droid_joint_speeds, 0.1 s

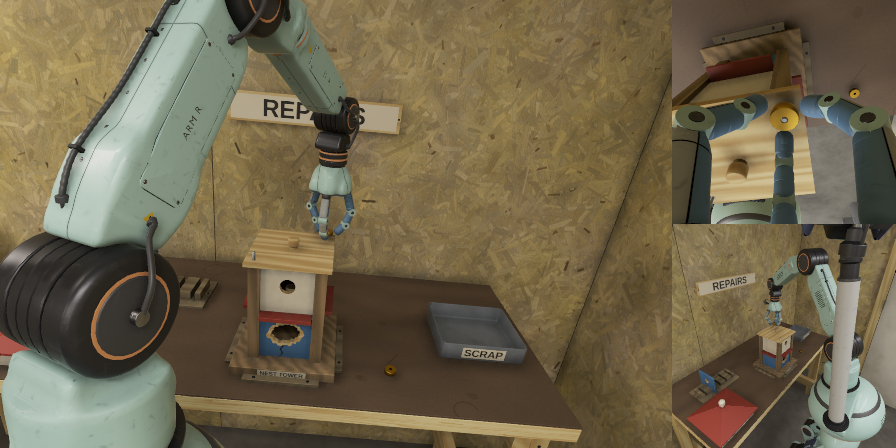R joints 24 25 92 3 56 105, 471 -212 271, 0 0 -100, -65 -76 0, 33, tips 0 -25 147, 20 12 146, -21 13 147. Torso joints 280. Base. Camera -339 -224 610, 93 -1 -37, 3 -100 9

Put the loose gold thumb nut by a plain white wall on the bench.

[0.00, 0.00, 0.00, 0.00, 0.01, 1.18, 0.81, 0.000, 0.045, 0.000, -0.027, -0.014, 0.011, 0.048, -0.030, 0.000, 0.000, 0.000, 0.000, 0.00]
